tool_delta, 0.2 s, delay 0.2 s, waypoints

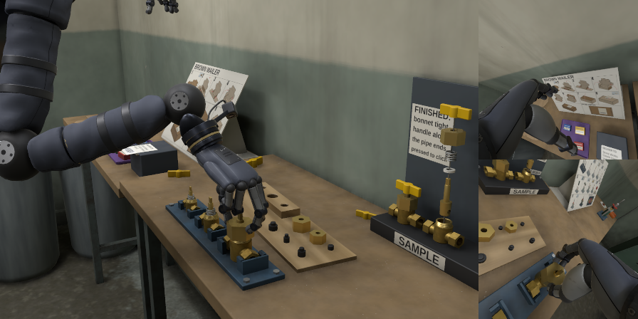R -7 364 812, 0 100 1, 79 0 -61, 36, tips 14 21 124, 24 72 125, 6 72 125, -10 43 56, -22 42 51. L -216 20 1491, 0 100 0, -48 0 -88, 96, tips 15 12 123, 21 -106 124, 4 -106 125, -13 -107 122, -28 -104 102. Base. Camera 448, -1 30 95, 100 3 0

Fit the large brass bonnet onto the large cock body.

R498501502500500603485t503521495i499490498m500490497r500499500l500500500 L500498501500500500500 B500500500
